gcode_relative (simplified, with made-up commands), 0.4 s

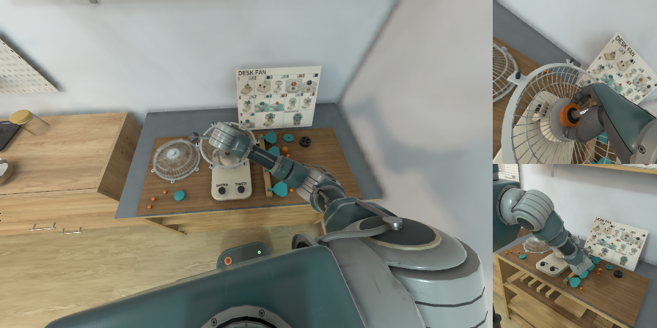R 539 -39 147, 0 0 -100, 96 -27 0, 46, tips 16 15 125, 24 75 125, 7 75 126, -10 42 57, -22 42 51. Base. Head -14 60. Camera 119 -18 726, 48 -11 -87, -23 -97 0

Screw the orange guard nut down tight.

G91 G1 X-0.2 Y-1.3 Z0.6 A0.0 B-0.4 C-12.5 S30.4
